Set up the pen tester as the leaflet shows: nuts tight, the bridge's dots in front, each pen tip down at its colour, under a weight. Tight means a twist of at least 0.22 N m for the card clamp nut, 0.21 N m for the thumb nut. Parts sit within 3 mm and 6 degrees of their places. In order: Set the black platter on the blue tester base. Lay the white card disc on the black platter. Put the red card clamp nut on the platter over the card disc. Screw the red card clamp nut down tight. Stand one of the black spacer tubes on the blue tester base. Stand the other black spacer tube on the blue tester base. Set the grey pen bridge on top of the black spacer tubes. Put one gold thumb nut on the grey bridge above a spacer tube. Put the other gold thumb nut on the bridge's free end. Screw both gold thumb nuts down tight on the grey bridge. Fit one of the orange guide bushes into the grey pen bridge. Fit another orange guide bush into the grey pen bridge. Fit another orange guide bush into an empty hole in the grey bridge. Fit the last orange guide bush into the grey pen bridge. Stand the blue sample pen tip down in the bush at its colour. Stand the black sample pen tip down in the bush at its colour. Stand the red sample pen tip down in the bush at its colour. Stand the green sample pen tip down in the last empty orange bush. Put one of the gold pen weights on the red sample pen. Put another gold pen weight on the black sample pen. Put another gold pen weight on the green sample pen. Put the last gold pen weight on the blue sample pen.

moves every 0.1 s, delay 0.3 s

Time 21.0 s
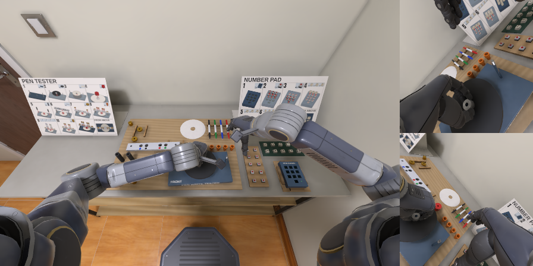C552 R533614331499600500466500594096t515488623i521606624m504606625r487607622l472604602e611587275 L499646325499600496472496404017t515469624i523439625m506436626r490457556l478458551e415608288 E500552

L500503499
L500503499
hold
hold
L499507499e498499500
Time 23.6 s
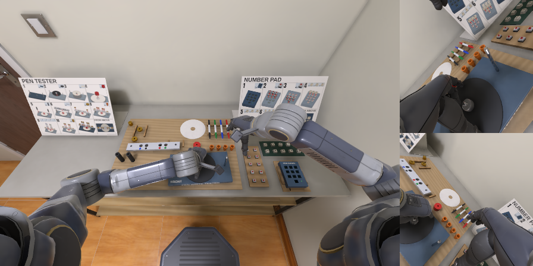C552 R533614331500600500466500594096t515488623i521606624m504606625r487607622l472604602e611587276 L499655325499600496472496404066t515507624i514396623m506457574r490460566l479461560e415610285 E500552

Lt501491494i501508499
Lt500491498i500506503m500500498r500499498l500499498
Lt500499495i500501496m500500501r500500501l500499500
Lt499497498i500504497m500499500r499500500
Lt500493498i501508498m500500497r500500498l500500498
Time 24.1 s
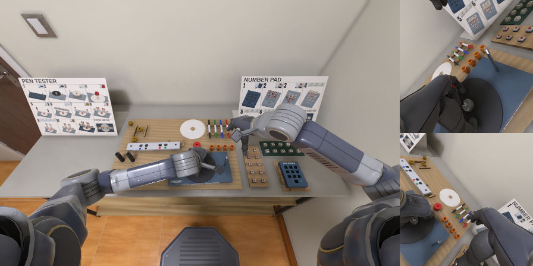C552 R533614331500600500466500594096t515488623i521606624m504606625r487607622l472604602e611587276 L499655325499600496472496404037t516489617i515416620m506457574r490460566l479461559e415610285 E500552

Lt501487497i502513497
Lt500503499i500496499m500500501r500500501l500501501
Lt500502500i499497500m500500501r500500501l500500501
Lt500497499i500502499m500500497r500499498l501499498
L500499499t501494498m500500497r500500497l501499497
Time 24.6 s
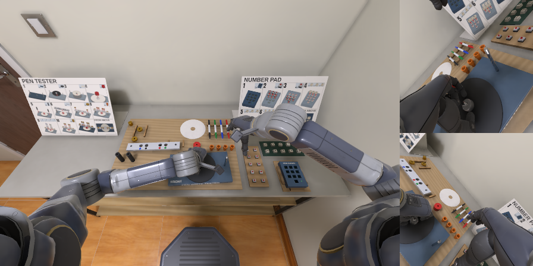C552 R533614331500600500466500594096t515488623i521606624m504606625r487607622l472604602e611587276 L499655325499600496472496404019t516477613i517429615m506457571r490460563l478461557e415610285 E500552

L500497499t500497498i500503498m500500497r500500497
L499491500t499511500i498489499m500500505r500501503l500501503
L498482502i499489499r500501503l500501504
L496480513r500500502l500501502
L492485530501500500500r500499502l500500501e497486512
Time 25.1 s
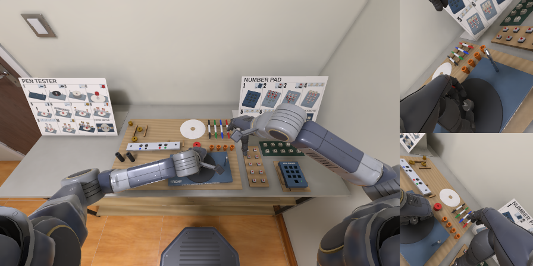C552 R533614331500600500466500594096t515488623i521606624m504606625r487607622l472604602e611587276 L499654325499600496472496404020t516478612i516428614m506456569r490460562l479460556e415610285 E500552

L489494543e496486512
L487502549501499499500e497488510
L486508550502499499500e499490509
L486510550e502491509
L487512548502499499500e506493510
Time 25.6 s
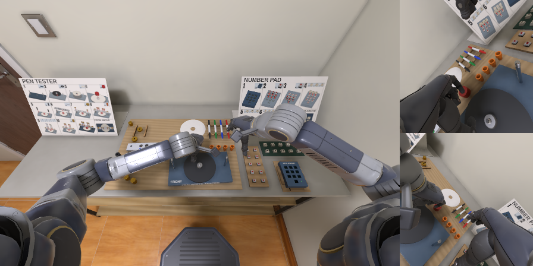C552 R533615331500600500466500594096t515488623i521606624m504606625r487607622l472604602e611587276 L496648340499600497472497404036t515488612i515418613m506456574r490460566l479461559e414605290 E500552

L488513545e508493510
L489513538e509494510
L491512531e509495509
L493511522
L495509514
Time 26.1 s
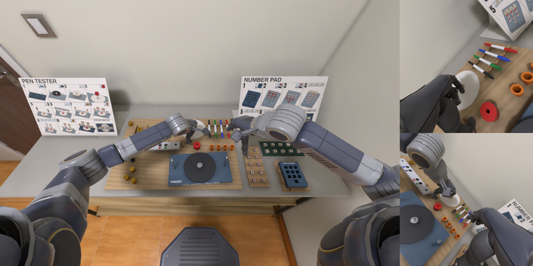C552 R533615331500600500466500594096t515488623i521606624m504606625r487607622l472604602e611587275 L489654366500600499474499404036t515488612i515418613m506456574r490459566l479461559e416600296 E500552

L497506507
L499503502501500500500
hold
hold
hold
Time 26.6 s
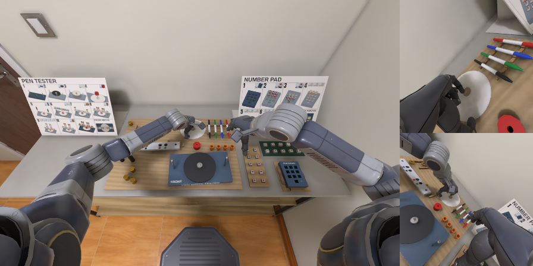C552 R533614331500600500466500594096t515488623i521606624m504606625r487607622l472604602e611587275 L486659376500600499474499404036t515488612i515418613m506456574r490459566l479461559e420598299 E500552

L500507499
L501515499
L501515499
L499511499
L499506499
hold
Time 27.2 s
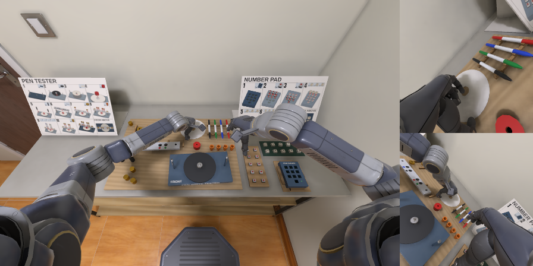C552 R533614331500600500466500594096t515488623i521606624m504606625r487607622l472604602e611587275 L487663376500600500474500404036t515488612i515418613m506456574r490459566l479461559e421600298 E500552

hold
hold
L499506499t501495495i500505495
L499508499
Lt501494496i501505496
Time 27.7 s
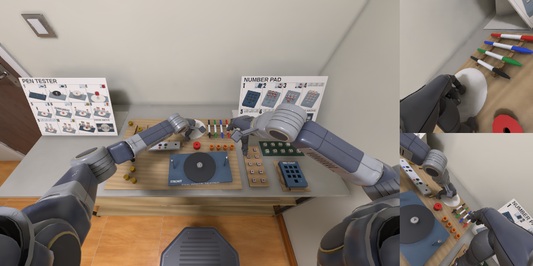C552 R533614331500600500466500594096t515488623i521606624m504606625r487607622l472604602e611587276 L487665377500600500474500404036t515489612i515418613m506456574r490459566l479461559e422601299 E500552

Lt500498500i500500501
Lt500496500i500503500m500500499r500500499l500500499
Lt501494499i501507499m500500497r500500497l501500497
L500501500t501492499i501508499
L500498500m500500497r500500497l501499497
L500494499m500500497r500500497
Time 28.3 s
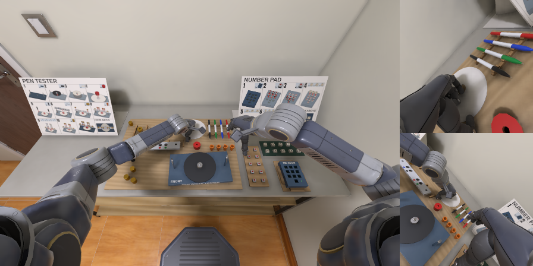C552 R533614331500600500466500594096t515488623i521606624m504606625r487607622l472604602e611587276 L487666376500600500474500404031t515485608i516421608m506456574r490459566l479461559e422601299 E500552

L499488499i501508498m500500497r500500497l500500498
L499483499m500500497r500500497l500500498e496492504
L499481499
L500483498m500500497r500499497l500499498
L500486499
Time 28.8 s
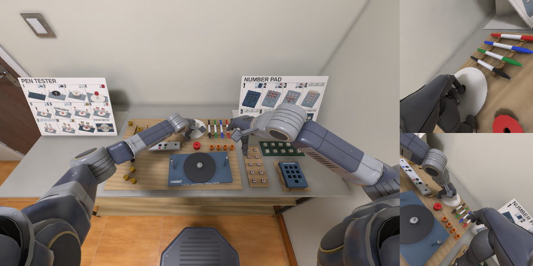C552 R533614331500600500466500594096t515488623i521606624m504606625r487607622l472604602e611587275 L487664376500600500474500404031t516485608i516421609m506456569r490460561l479460555e421601298 E500552

L500492499m500500497r499499498l500499498
hold
hold
L501495490m500499499r500499499l500499499
L503491479501500500500
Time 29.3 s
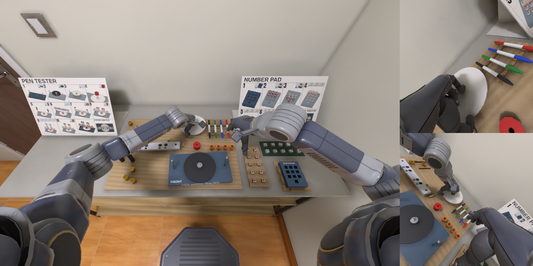C552 R533614331500600500466500594096t515488623i521606624m504606625r487607622l472604602e611587275 L487656376500600500474500404031t516485608i516421609m506456565r490459558l479459552e420598299 E500552

L504489467503500500500e486507487
L505488459505500499500e484511482
L505488454506500498500e484515477
L506490451507501498500e486519473
L507490449508501498500e489520470
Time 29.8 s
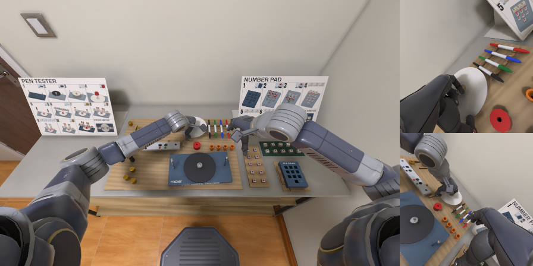C552 R533614331499600500466500594096t515488623i521606624m504606625r487607622l472604602e611587275 L488653368500600502474502404032t516485608i516421609m506455563r490458556l478458551e416600296 E500552

L507491449508501498500e492519469
L507493449508501498500e494518469
L507496450507501498500e495516471
L507500454506500498500e497512476
L506504459504500499500
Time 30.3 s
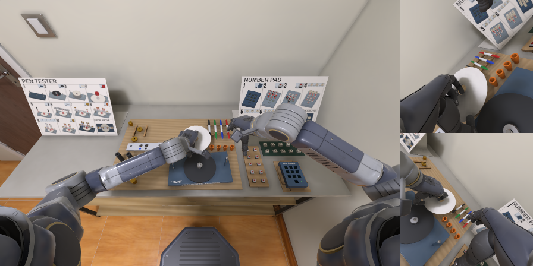C552 R533614331499600500466500594096t515488623i521606624m504606625r487607622l472604602e611587276 L492647343505599516473517405032t516485608i516421609m506455563r490458556l478458551e409610280 E500552

L505506466502501500500
L503508473501501500500
L502510483
L501509491t499492499r500499499
L500506496
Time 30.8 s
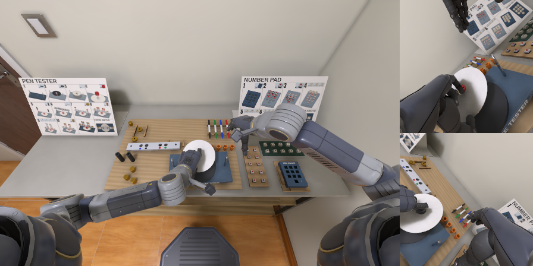C552 R533614331500600500466500594096t515488623i521606624m504606625r487607622l472604602e611587276 L495647320508596526473527408032t516485608i516421609m506455563r490458556l478458551e407616268 E500552

hold
hold
hold
hold
L500505500
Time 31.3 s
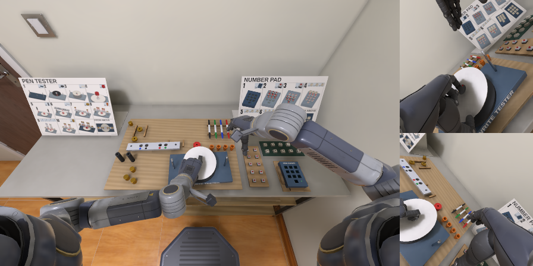C552 R533614331500600500466500594096t515488623i521606624m504606625r487607622l472604602e611587276 L496651315508596526472528408032t515485608i516421609m506455563r490457556l478458551e406616267 E500552

L500511501501499500500
L500512501
L500509500
L500505499
hold
hold
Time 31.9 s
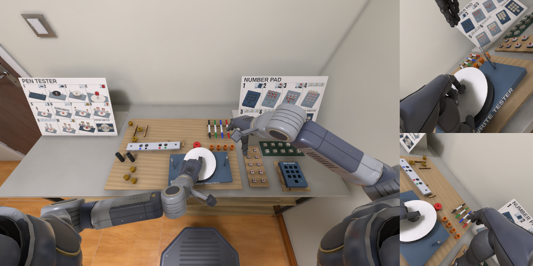C552 R533614331500600500466500594096t515488623i521606624m504606625r487607622l472604602e611587276 L496655316508596527473528408032t515485608i516421609m506455563r490457556l478458551e406616266 E500552

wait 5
Lt501496499i501504499
L499499499t500499500i500501500
L499498499t499502502i499498502
L500496499t499503504i499497505
L500494499m500500502r500501501l500501501
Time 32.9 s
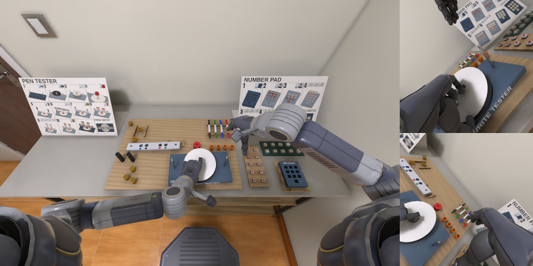C552 R533614331500600500466500594096t515488623i521606624m504606625r487607622l472604602e611587276 L496656316508596527473528408032t515485608i516421609m506455563r490457556l478458551e406616266 E500552

L500491499i500498503r500501502
L499486500t500501501i500498501l500500501
L500481499t501501501m500501505r500501502l500500501
L500478499i500499500m500500506r500501506l501502505
L500479498m500500506r500501506l501501503
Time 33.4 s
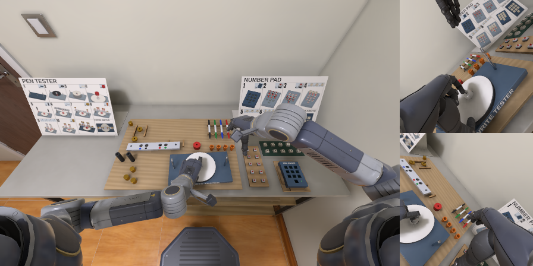C552 R533614331500600500466500594096t515488623i521606624m504606625r487607622l472604602e611587276 L496653316508596527473528408036t514488612i515418614m506455565r490458557l478459551e406616266 E500552

L500487499m500500504l501502504
L500495499m500501503r500501503l501501503
Lr500500502
L499500499m500500501r500500502l500500502
hold
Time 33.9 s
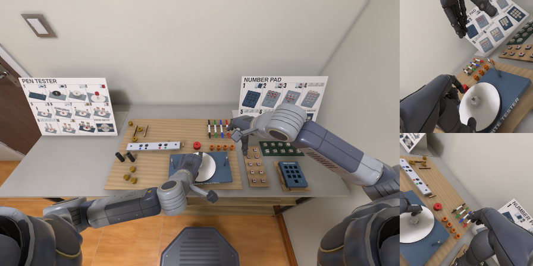C552 R533614331500600500466500594096t515488623i521606624m504606625r487607622l472604602e611587276 L496644316508596527473528408037t515489613i515417614m506456573r490459564l479461556e408617267 E500552

Lt500502503i500497504m500500505
Lt501508508i503489509m499498521
Lt501515510i504482510m498478542
Lt501518506i505486506m500445543
Lt499514501i506491500m501448526
Lt500507499i505496499m502466507l500500501
Lt499503500m501484500
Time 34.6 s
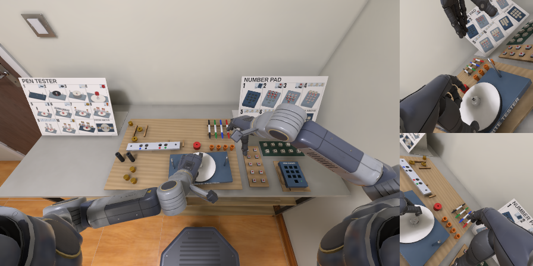C552 R533614331500600500466500594096t515488623i521606624m504606625r487607622l472604602e611587276 L496644316508596527473528408055t516498622i517404624m505453599r490460566l479461559e408617267 E500552

hold
hold
L500493499t500498501i500505502m500502500
L500487501t500490501i500515501m500511499
L500490508499501501500t500489501m500511500
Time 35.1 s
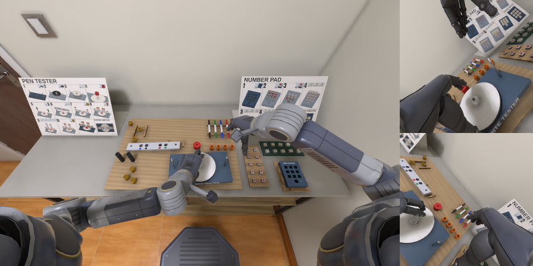C552 R533614331500600500466500594096t515488623i521606624m504606625r487607622l472604602e611587276 L496644316508596527473528408096t515512623i524394624m506395626r490460566l479461560e408617267 E500552

L499498518498501501500t500487501i500510499m500512500
L499506530495501501500i500510499m500512500
L498511539492502502500i500506500m500512500e506494520
L498514544490502503500t500497498i500506500m500505500e506487531
L499514547489503504500t500492499i500504500m500504500e508482536
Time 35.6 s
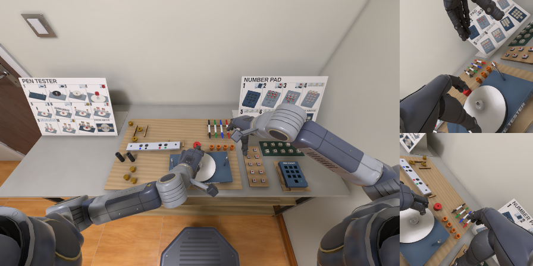C552 R533614331500600500466500594096t515488623i521606624m504606625r487607622l472604602e611587276 L496641320507596525472526408077t515501626i524410625m506407625r490460566l479461560e409617269 E500552

L499513545490503503500t500501500i500501500m500501500e509481534
L499511540492502502500t500496500i500504500m500505499r500500499l500500499
L499509533494501501500t500496500i500501500m500502500r499500500l501500500
L499508525496501501500t500496500
L499508517
